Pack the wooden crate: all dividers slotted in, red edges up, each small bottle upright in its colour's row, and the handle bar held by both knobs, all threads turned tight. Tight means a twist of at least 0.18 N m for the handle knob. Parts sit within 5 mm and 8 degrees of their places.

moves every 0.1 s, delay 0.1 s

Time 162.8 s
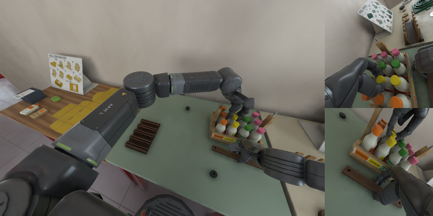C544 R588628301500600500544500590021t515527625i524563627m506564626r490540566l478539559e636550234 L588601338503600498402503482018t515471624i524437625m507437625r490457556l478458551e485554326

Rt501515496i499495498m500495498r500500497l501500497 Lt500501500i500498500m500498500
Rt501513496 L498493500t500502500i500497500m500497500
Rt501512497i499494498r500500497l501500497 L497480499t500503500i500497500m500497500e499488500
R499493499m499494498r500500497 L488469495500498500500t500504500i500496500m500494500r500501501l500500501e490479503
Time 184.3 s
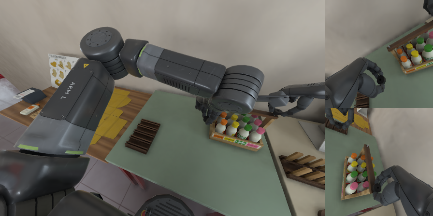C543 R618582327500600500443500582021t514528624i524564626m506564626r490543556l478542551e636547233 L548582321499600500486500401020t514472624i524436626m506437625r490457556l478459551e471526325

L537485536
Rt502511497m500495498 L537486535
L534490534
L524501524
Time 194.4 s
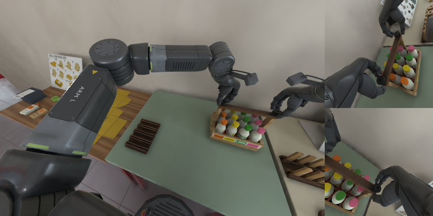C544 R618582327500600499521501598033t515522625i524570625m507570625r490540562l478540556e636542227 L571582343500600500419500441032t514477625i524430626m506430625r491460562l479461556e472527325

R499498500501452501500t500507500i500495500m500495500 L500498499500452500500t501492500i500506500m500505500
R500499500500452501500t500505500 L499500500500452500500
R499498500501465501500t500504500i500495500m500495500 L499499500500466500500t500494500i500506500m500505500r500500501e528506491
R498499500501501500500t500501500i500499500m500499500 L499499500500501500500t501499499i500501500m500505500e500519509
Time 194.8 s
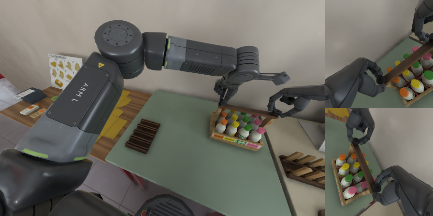C543 R618582327500600499462501593024t515528625i524567625m507567626r490540566l479539560e636546230 L571582344500600500466500406023t514472625i524434626m506433625r490460566l478461559e482523319

R497499499500533499500t501505499i499497499m500498499r500500499l500500499 L497499500500532500500t502494498i500502499m500501499e475519519
R497498499500546499500t501507498r500500497l500500497 L496498499500545500500t502490498i499503499m500502499r500500498l501500499
R497497499501547500500i499496499m500497499 L498498499500547500500t499490498r500500497l501500497
R499498500501547500500r500500497l500500497 L500499499499547500500i499505499m500502499r500500497
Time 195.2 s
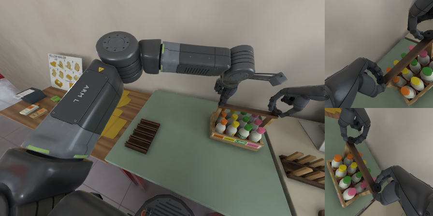C544 R618582327501600499496501600022t514529624i523566625m507566625r490540564l479539558e636543227 L571582344499600500436500423021t516471625i524434626m506435625r490460565l479461559e474531326

R499498500500547500500r500500497 L500499499499548499500t498493498r500500497l500500498
R499498500500546500500l500501498 L499498500499547499500r500500497l500500498e493526508
R499497500500547500500 L499498500500547499500
R499497500500547499500r499501498l500501498 L499498499500546499500r500499498l500499498
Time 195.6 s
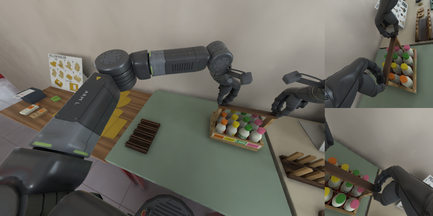C544 R618583327500600500551501586022t514529624i523565625m507565625r491540561l479539555e635540232 L571582344499600499404499471021t515471625i524435626m506435625r490460562l479461556e470540329

R499498500500547499500 L499499499500547499500e526520497
R499498500500547499500 L499498500500547499500
R499497499499545500500e479491537 L499498499500545500500
R499497499499531500500 L499498499500530500500
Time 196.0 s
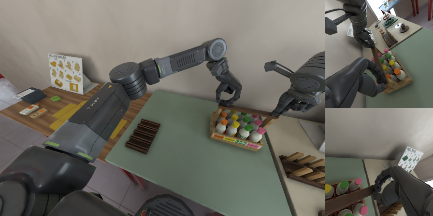C544 R618583327500600501596500529022t514528624i523565625m507565625r490541559l478540554e627535249 L571582344500600500410500543021t515471625i524435626m506435625r490459560l478460554e484549326

L499498498500514500500
hold
hold
Rt503507499i500498500r500501500
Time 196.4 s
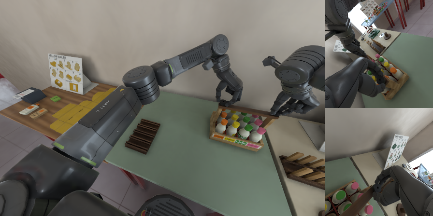C544 R618582326500600500600500510022t514528624i523565625m507565625r490541559l478540554e625535251 L571582343500600500420500560021t515472625i524436626m506435625r490459560l478460554e488548324

hold
hold
R499497499 L499498498
hold
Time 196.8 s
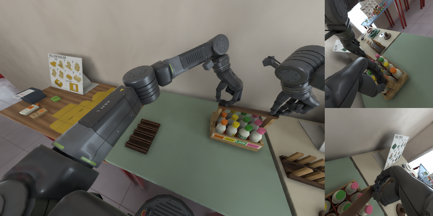C544 R618582326500600500600500510022t515528625i524565626m507565625r490541559l478540554e625535251 L571582343499600500420500560021t515472625i524436626m506435625r490459560l478460554e488548324

hold
R500498499500482500500t501506499 L499497498500481500500t499494499i500503499m500501500r500499499
R500498499500464500500t500502500i500499500m500499500 L499497499500463500500t499498500i500501500e460493515
R499497498501454500500t499500500i500501500m500501500 L498498499500454499500t501500500i500499500m500499500r500501500e456482513
R499498499501453500500t499499500i500502500m500502500 L498498499500454499500t502501500i500498500m500499500r500501501
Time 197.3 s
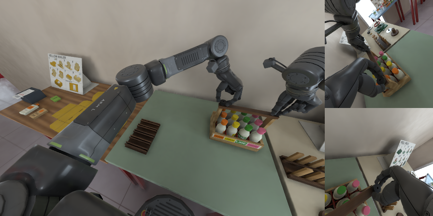C544 R618582326500600499591500540023t516527625i524565626m507565625r490541559l478540554e630536242 L571582343499600500405499531023t513473625i524436626m506435625r490459559l478460554e476545328

R499498499500453500500i500502500m500503500 L498498499500453499500t502501500i500498500m500498500
R499500499500454500500t500498500i500503500m500503500 L499500499500454500500t501502500i500497500m500498500
R498500499500454500500t500496500i500504500m500504500r500500501l500500501e509511474 L499500500500455500500t500504500i500494500m500495500l500500501e501464489
R498500499500454500500r500500502l500500502 L499499500500454499500i499496500m500496500r500500502l500500502
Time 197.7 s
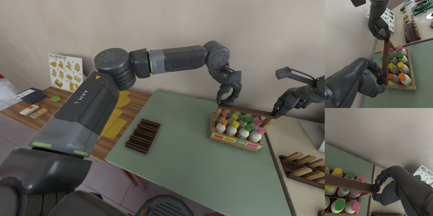C544 R618582327500600499555500584027t515526625i524568626m507568625r490542559l478540554e635541233 L571582343499600500403499474026t515474625i524433626m506432625r490460560l478460554e470536328

R498499500501454500500t500499500r500501503l500500503 L498498500500454499500m500499500
R499500500501453501500t500506499i500496499m500497500r500499506l501499505 L498498500500453500500t500494499i500504500m500503500r500500506l501501505
R499499500500453501500t500508499i500493499m500495500 L499499499500453500500t500491500i500506500m500505500e535482479
R499499500500452501500i500494500m500495500 L500499499500452500500t500493500i500507500m500505500r500500503
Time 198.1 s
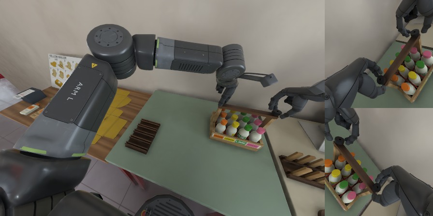C543 R618582327501600500492500600030t515524625i524570626m507570625r490541563l478540557e637545227 L571582344500600500439500421031t515476625i524430626m506430625r490460563l478460557e476524322

R498499500501472500500t500504500i500501500m500495500 Lt500499500i500507500m500505500e523511495
R498499499501509500500t500501500i499499500m500499500 L499499499500508500500t501500499i500501499m500505500
R497499499500537500500t500505499i499497499m500498499r500500498l500500498 L497499500499536500500t502493498i500503499m500502499
R497498499500547500500t500504499m500499499r500500497 L496498499499547500500t502489498i499503499m500501499r500500497l500500498
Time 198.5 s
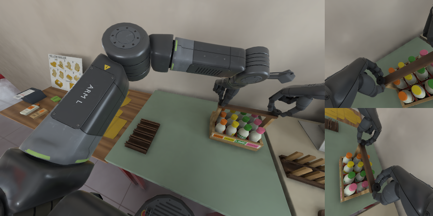C544 R618582327500600500460500592023t515529625i524568626m507565626r490540566l479539560e636547230 L571582344500600500469500405022t514473625i524437626m506435626r490460566l479461560e482525320

R498498499500548499500t501506498i500495499m500496499r500500497l501500497 L498499499500549500500t499490498
R499498499500547499500r500500497 L499499499500548499500i499505498m500503498r500500497l500500497
R499498500501548499500t502506499r500500497l501500498e494487516 L499499500499548499500t498493498r500500497
R499498500501547500500l500501498 L499498500499547499500r500500497l501500498
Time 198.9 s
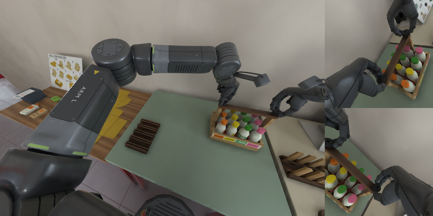C544 R618582326500600500533500594021t514529624i524566625m507565626r490540562l479539556e636542230 L571582343500600500412500452021t515471625i524435626m506434625r490460563l479461557e470537328

R499498500500547500500e488484530 L499498500500547499500i499505499m500503499l500499498
R499498499499547500500t503507499r500501498l500501499 L499498500500547499500
R499498499499547499500 L499498499500547500500r500499499l500499498
R499498500500547499500e480491539 L499498499500547500500
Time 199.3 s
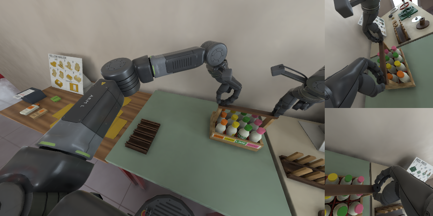C544 R618582326499600500585501553021t515528625i524565625m507564626r490541560l479540554e630538243 L571582344500600500401500517021t515471625i524436626m506434625r490460560l478460555e476548329

R499498500500536499500t501505499i499498500m500499500 L500498499499536500500t499495499i500503499m500502499
R499498500499503499500t500502500i500499500m500500499 L500498499499503500500t500499500i500501500m500501500r500501500l500500501e504496497
R499498499499472500500t501500500i500501500m500501500r500500501 L499498499500471500500t500501500i500499500m500499500r500501501e471488509
R499498498500456500500t501499500i500502500m500502500 L498498498501456500500i500498500m500497500
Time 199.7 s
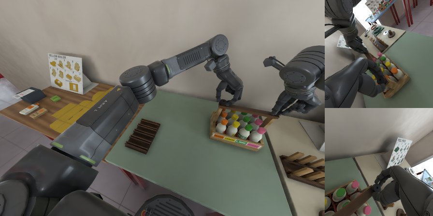C544 R618582326500600500597500523022t514527625i524565626m507564626r490541559l479541554e627536248 L571582343499600499412500548022t515473625i524436626m506435625r490459560l479459554e483548326

R499499498500452500500t500499499i500503500m500503500 L498499498500453500500t500501500i500498500m500497500e470477505
R499499500500452500500t499498500i500503500m500503500e514511467 L499499499500453499500t500502500i500497500m500497500
R499499500500453500500t500496500i500505500m500505500r500499501l500499501 L499499499500454499500t500504500i500495500m500497500r500500501l500501501
R498498500500454500500t500497500i500503500m500503500r500499503l500500502 L499498499500456499500r500500502l500500502
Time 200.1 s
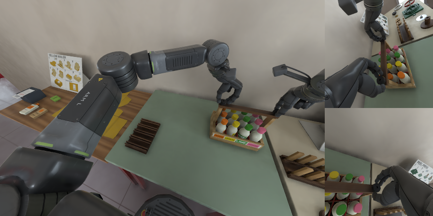C544 R618582326500600499559500581028t515525625i524569626m507568625r490541560l479541554e635540232 L571582343500600500402500478028t514474625i524432626m506431625r490460561l478459555e469535328

R499499499500453500500i500501500r500500504l500500503 L498500499499454500500i499499499l500500502
R499499499501453500500 L499499499499452500500i499500500r500500502e522470482
R499499500501452501500t500507500i500495500m500496500r500500503l501499503 L499498500500451500500t501493499i500505500m500503500r500500504l501501503
R500498500501451501500i500494500m500495500 L499498499501452500500i500504500m500504500
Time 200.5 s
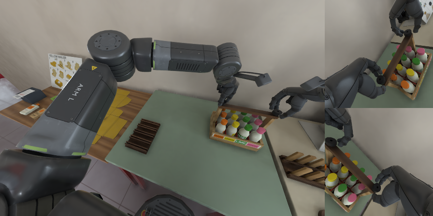C544 R618582326501600499497501600032t515523625i524571626m507570625r490541564l478540557e637546227 L571582344500600499436499423032t514477625i523430625m506430625r490460563l478460557e477524322

R499498500501453501500t500507500i500494500m500495500 L499499499501454500500i500505500m500504501e537498483
R498499500501483500500t500506500i499499500 L499499499500482500500t500501500i500505500m500504500e514515501
R498499500500519500500t500503499i499497499 L499499499499518500500i500500499m500505500
R498498499500542499500t501507498i499495499m500497499r500500498l500500498 L496499500499541500500t501498499i500501499m500502499
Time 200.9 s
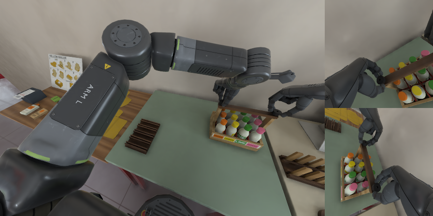C543 R618582327500600500453500588022t515529625i524566626m507566626r490540566l479539559e636548231 L571582344500600500476501403023t514473624i524435626m506433626r491460566l479461559e484524319

R497498499500548499500t501506498r500500497 L497499499500548500500t500493499i500501500m500502499r500500498l500500498
R498498499501549500500t502508498i499494499m499496499l500500497 L499499499500549500500i499503500r500500497
R499498500501548500500r500500497 L500499499500548499500t500496499i499505499m500502499l500500497
R499498500500547500500r500500497l500500498e493486519 L499499499500548499500r500500497
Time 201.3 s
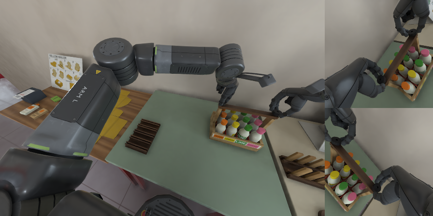C544 R618582326500600500522500597021t513529625i524566626m506565626r490540563l479539556e636544229 L571582344499600500418499442022t515472624i524434626m506435625r491460564l479461557e471536328

R499498500500547500500 L499499499500547499500i500503499r500500497l500500498
R499498499500547499500r499501498l500501498 L499499499500547500500l500499498e512523502
R499498499500547499500 L499499499500547500500r499499498
R499498499499547499500 L499498498500547500500
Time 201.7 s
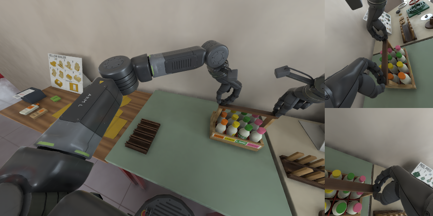C544 R618582326499600500572500569021t514529625i524565626m506564626r490540560l479540555e633540236 L571582343499600499400499497022t515472624i524435625m506435625r491460561l479460555e471544329

R500498500499547500500e479491540 L499499499500547500500
R499498499499527499500t501504499i500498499m500499499 L499499498500527499500t500498500i500502500m500501500
R499498499500492499500t500501500i500501500m500501500 L499498498501492499500t499500500i499500500m500501500e488494503
R499498499500465500500t501500500i500502500 L497498499501464500500t500500499i500498500m500498500r501500500
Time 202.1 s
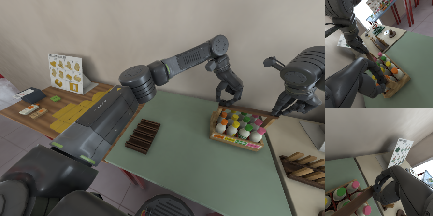C544 R618582326500600500598500519021t513528625i524564626m506564625r490541560l478540554e627536249 L571582343500600499415500552023t515473624i524436625m506436625r490459560l478460554e485549325

R499498498499455500500t501499500i500503500m500502500 L497499498500455500500t500501500i500497500m500497500e465479509
R499499499499453500500t500499500i500503500m500503500e516509464 L498499499500454500500t501502500i500497500m500497500
R499499500500453500500t500498500i500503500m500503500 L499499500500454500500t500502500i500497500m500498500
R499498500501454500500t500496500i500504500m500504500r500500502l500500502 L499498500500454499500t500501500
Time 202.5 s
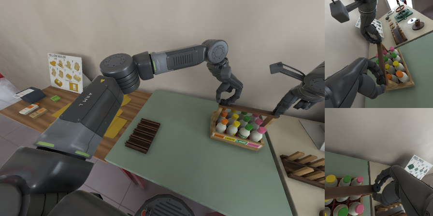C544 R618582326500600499567501574026t514526625i524568626m506567625r490541560l478540554e634540234 L571582343499600500401499490028t515475624i524432625m506432625r491459560l479460554e470536328

R499500499500454500500i500502500r500499503l501498503 L499500499500454499500i500498500m500498500r499500502l500500502
R499498499500453500500r500498503 L499498499500454500500t500501500r499501504
R499498499501452500500t501500500r500499503l501499503 L499498500500452500500r500501504
R499499500501452501500t501508500i500494500m500495500r500501504l500500503e501508500 L499499500500451500500t500496500i500504500m500505500r500500504l501501504e531478479
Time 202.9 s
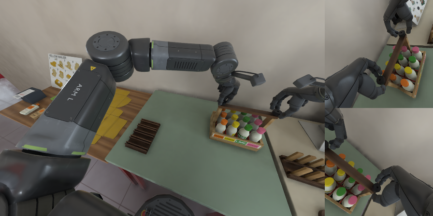C544 R618582326501600499516501599033t514523625i524571626m506570625r490540563l479539556e636544228 L571582343500600499422499438031t515476624i524430625m506430625r490460562l478460556e472527324

R500499500500452501500r500501503 L499499499500451500500m500505500
R499498500501460501500t500507500i500493500m500495500e498518518 L499498499501460500500i500504500m500505500e532508490
R498499499501494500500t500502499i500498499m501495499 L498499499500494500500t500497500i500504500m500505500
R498499499500529500500t500506498i499496499m500498499r500500499 L498500500499529500500t500501500i500505500m500500499
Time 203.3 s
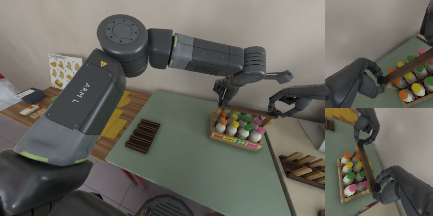C543 R618582327500600500452499587022t515529625i524566626m506566626r490540566l478539559e636551231 L571582344500600500477501403024t514473624i524434625m506434626r490460566l479461560e484525319

R497497499500546499500t500508498i499496499m500498499r500500497l501501498 L496498499500546500500i500505500
R498498499500549500500 L497499498500549500500t500498500i500501500m500502500
R499498500501549500500t502507498r500500497l501500497 L499500498499549500500t500494499i499503499m500505500r500500498l500500499
R499498500500548500500r500500497l500500498 L500500498499549500500t500494499m500505499r500500497l500500497
